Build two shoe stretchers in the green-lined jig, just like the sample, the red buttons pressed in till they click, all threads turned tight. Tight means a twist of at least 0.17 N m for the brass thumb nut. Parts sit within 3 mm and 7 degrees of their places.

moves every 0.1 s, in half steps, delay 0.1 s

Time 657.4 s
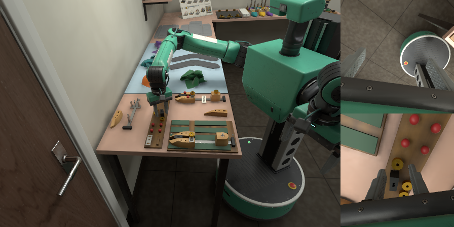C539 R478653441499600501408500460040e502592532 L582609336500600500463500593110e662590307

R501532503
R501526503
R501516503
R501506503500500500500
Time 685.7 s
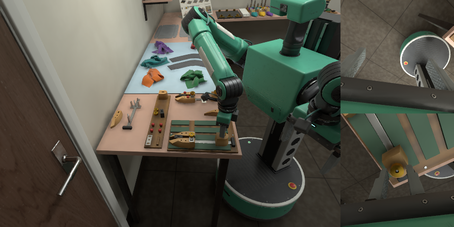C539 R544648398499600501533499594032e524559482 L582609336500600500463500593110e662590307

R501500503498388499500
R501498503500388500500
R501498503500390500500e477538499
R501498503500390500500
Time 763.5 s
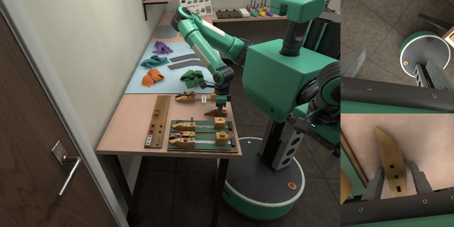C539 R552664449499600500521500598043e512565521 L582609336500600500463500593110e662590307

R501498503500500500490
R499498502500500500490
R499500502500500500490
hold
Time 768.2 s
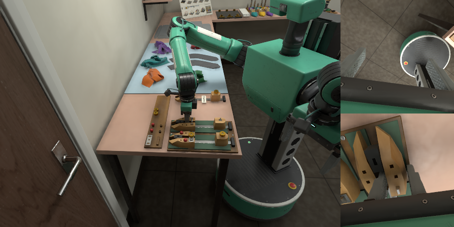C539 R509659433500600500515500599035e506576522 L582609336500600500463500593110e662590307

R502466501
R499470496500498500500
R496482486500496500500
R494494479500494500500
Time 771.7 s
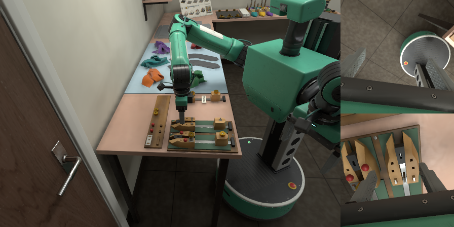C539 R502645424499600500510500600076e508572517 L582609336500600500463500593110e662590307

R405494456
R407498456
R409502457
R414510459
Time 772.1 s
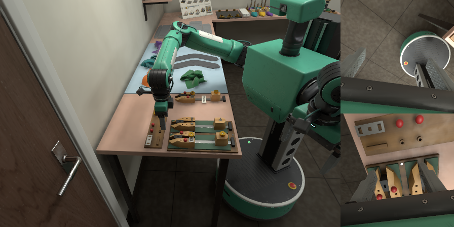C539 R481643414500600501510499600076e506578505 L582609336500600500463500593110e662590307

R423520463
R443536474
R461546484
R479544493
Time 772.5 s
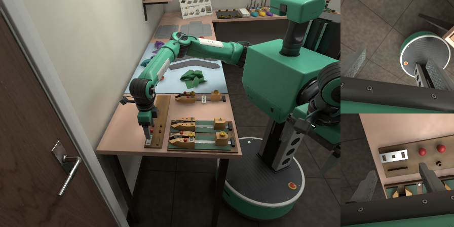C539 R467649406500600501510499600076e505586493 L582609336500600500463500593110e662590307

R492532498
R497516501
R501504503
hold
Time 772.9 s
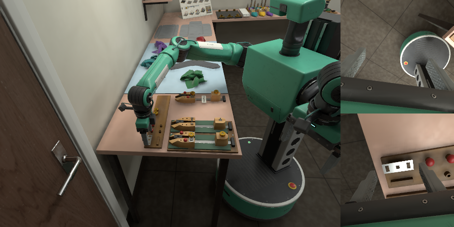C539 R464655405499600500510500600076e505591490 L582609336500600500463500593110e662590307

hold
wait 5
R503510503
R503522503
R503524503e500508494
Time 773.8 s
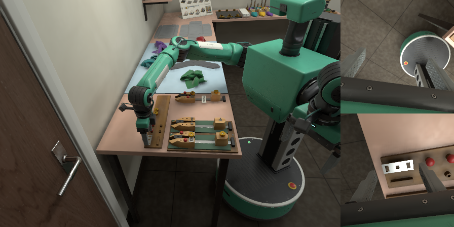C539 R465656405499600500510500600076e505591490 L582609336500600500463500593110e662590307

R501518503
R501508503
hold
R501498503
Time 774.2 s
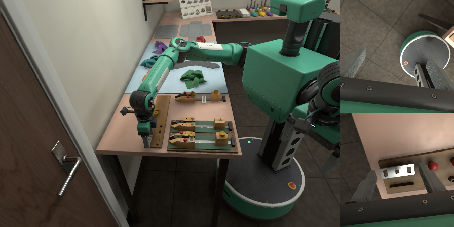C539 R465660405499600500510500600076e504592490 L582609336500600500463500593110e662590307

R501498503500500500460
R501498503500500500460
R501498503500500500460
R501498503500500500490
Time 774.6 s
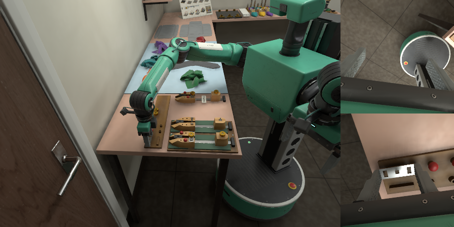C539 R465660405499600500510500600059e504592490 L582609336500600500463500593110e662590307

R501498503500500500490
R501498503500500500490
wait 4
R501488503
R501476503
R507456504
R517442507
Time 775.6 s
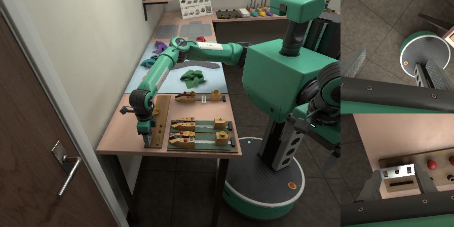C539 R465658405499600501510499600058e505591490 L582609336500600500463500593110e662590307

R538438518
R562442530
R583462536
R594482540
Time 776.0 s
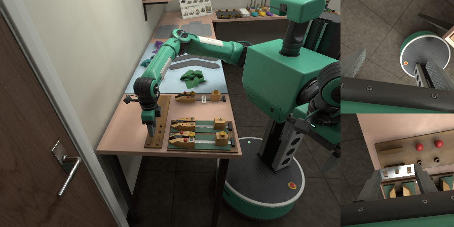C539 R473646409499600501510500600058e506583497 L582609336500600500463500593110e662590307

R596494543
R596496543e508470549
R596498543
R592500541
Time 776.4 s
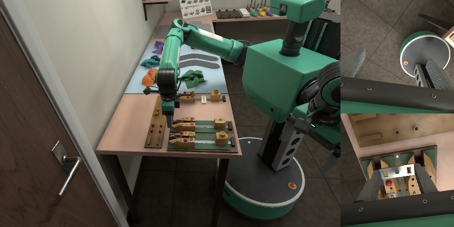C539 R493644417499600501510500600058e507575509 L582609336500600500463500593110e662590307

R585504537
R574510532
R550514522
R529516513
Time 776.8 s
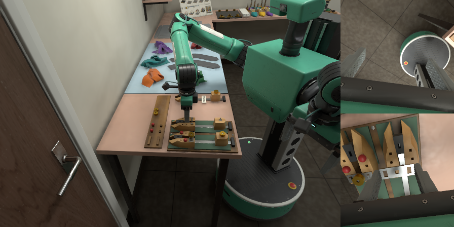C539 R511645425499600501510499600058e509571516 L582609336500600500463500593110e662590307

R512512508
hold
R501498503
hold
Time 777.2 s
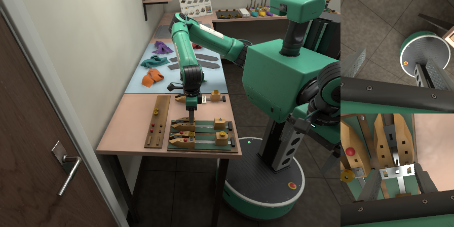C539 R514648426499600501510499599058e509571517 L582609336500600500463500593110e662590307

R502498501
R504506501
R504512501497500501500
R504512501
R501510503
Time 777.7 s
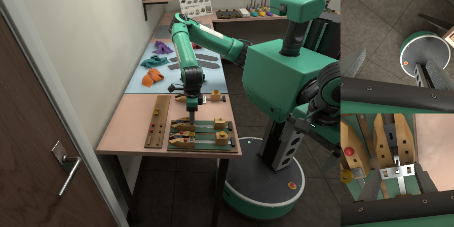C539 R515650426499600500510500600058e508571517 L582609336500600500463500593110e662590307

R501512503
R501514503
R501514503
R501512503
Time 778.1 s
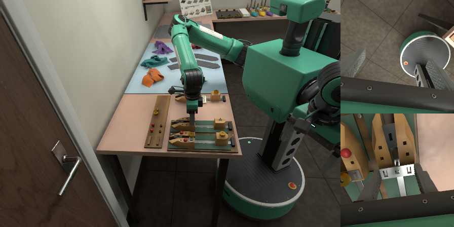C539 R515653426499600500510500600058e508573517 L582609336500600500463500593110e662590307

hold
hold
hold
R501498503500500500510
R501498503500500500507
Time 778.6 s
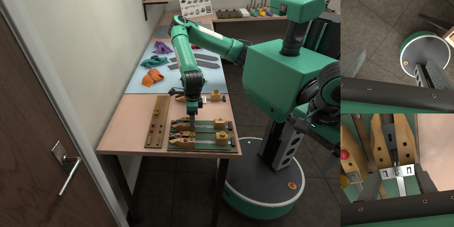C539 R515654426499600500510500600058e507573516 L582609336500600500463500593110e662590307

hold
hold
hold
hold
R501488503e503492497
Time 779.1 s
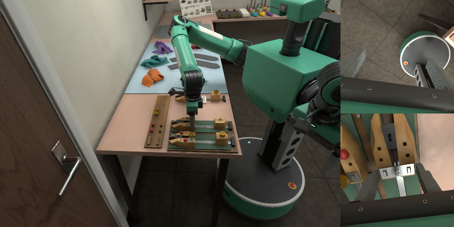C539 R515654426499600500510500600065e507573516 L582609336500600500463500593110e662590307

R499476504500498500500e506486502
R489460509500492500500
R476450518500484500466
R452458531500470500500
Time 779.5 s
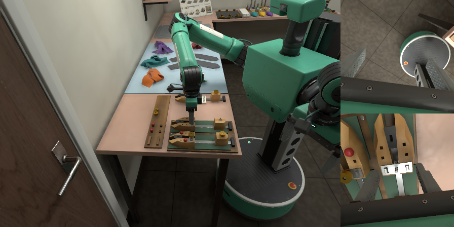C539 R513648427499600500506500600064e508571518 L582609336500600500463500593110e662590307

R435476540500458500500
R427492546500452500500
R427498546500452500500
R429500547499452502500
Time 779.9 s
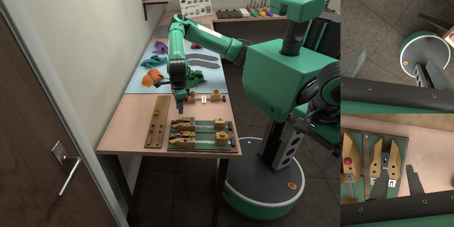C539 R499643436500600500474500597031e507574527 L581609336500600500463500593110e662590307

R427498546499452502500
R427500544500452500500
R429502545500452500500
R434510542499456502500e498520520
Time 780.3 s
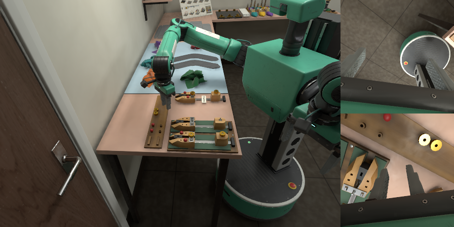C539 R483644445500600500442500581031e506581536 L582609336500600500463500593110e662590307

R442520538501460503500
R455534530502468501500
R466544521500476500500
R481542513
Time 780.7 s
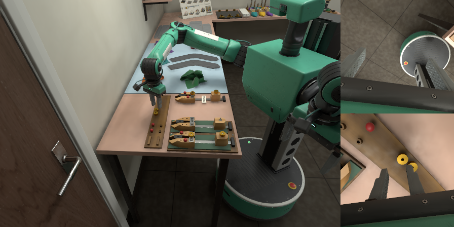C539 R471650452500600501422499562031e505586540 L582609336500600500463500593110e662590307

R494530506499496502500
R501516503
hold
hold
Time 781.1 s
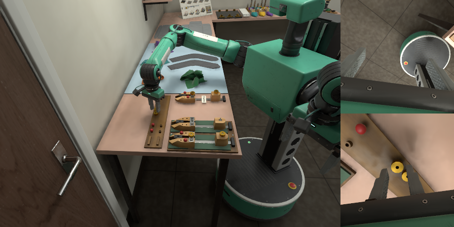C539 R469655453499600501419499559031e504590540 L582609336500600500463500593110e662590307

hold
R501512503
R501524503501500498500
R501526503
R499518502
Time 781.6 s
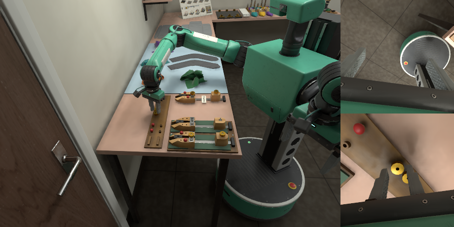C539 R470658453500600501420499559031e503591540 L582609336500600500463500593110e662590307

R501510503
hold
hold
R502498501500500500468
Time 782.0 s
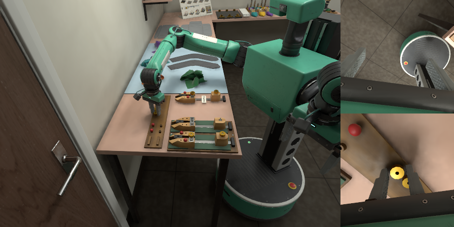C539 R469661453500600501420499559031e503593540 L582609336500600500463500593110e662590307

hold
hold
hold
hold
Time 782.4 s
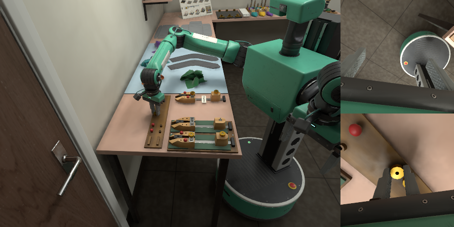C539 R470661453500600501420499559022e503593540 L582609336500600500463500593110e662590307

hold
R501488503
R501476503
R502456501497496501500
R504440499498486499500
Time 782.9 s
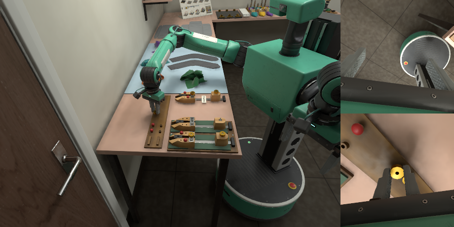C539 R470658453500600501419500559022e503592540 L582609336500600500463500593110e662590307

R517436493500464500500e506472494
R528442486500440500500
R533456481500428500500
R535472482500426500500
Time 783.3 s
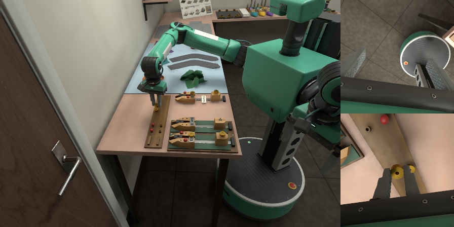C539 R474645451500600500404500530022e505587540 L582609336500600500463500593110e662590307

R534486484500426500500
R534492484500426500500
R535494482500426500500e496502486
R535496482498426499500e497502489
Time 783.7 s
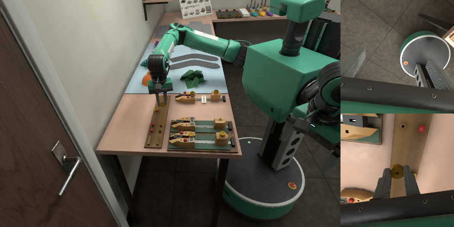C539 R481642447500600501403500474022e504587538 L582609336500600500463500593110e662590307

R533496483498426499500e496506486
R533498483500426500500e494510486
R533498483500426500500e495508484
R535498482500426500500e495508484
